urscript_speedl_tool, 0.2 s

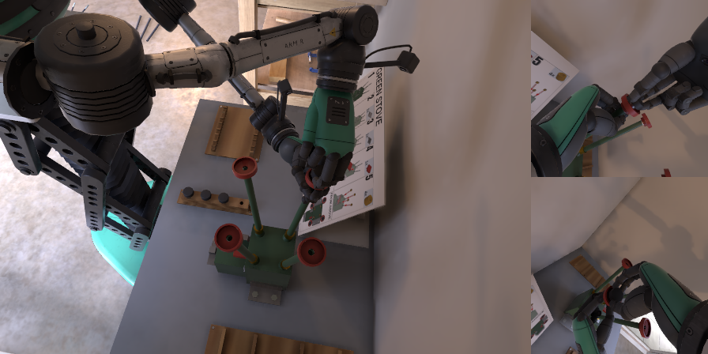R 103 485 289, -17 98 -12, -1 -12 -99, 22, tips 16 28 124, 25 65 126, 6 66 125, -10 41 57, -22 42 51. L 89 538 266, -16 -13 -98, -97 -14 17, 0, tips 16 -47 121, 24 -52 126, 5 -42 121, -10 -43 56, -22 -42 51. Base. Camera 883, 2 87 49, 100 -2 0

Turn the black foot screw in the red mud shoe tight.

speedl(in_tool([-0.001, 0.002, -0.001, 0.00, 0.00, -1.38]), a=5) # right
rq_move(192) # right
set_thumb([0.002, -0.007, 0.002]) # right
set_index([0.000, 0.017, 0.001]) # right
set_middle([-0.004, 0.011, 0.002]) # right
set_ring([0.000, 0.000, 0.000]) # right
set_little([0.000, 0.000, 0.000]) # right
speedl(in_tool([-0.002, -0.002, -0.023, 0.00, 0.00, 0.00]), a=5) # left
rq_move(255) # left
set_thumb([0.000, 0.000, 0.000]) # left
set_index([0.000, 0.000, 0.000]) # left
set_middle([0.000, 0.000, 0.000]) # left
set_ring([0.000, 0.000, 0.000]) # left
set_little([0.000, 0.000, 0.000]) # left
set_base([0.000, -0.001, -0.01])
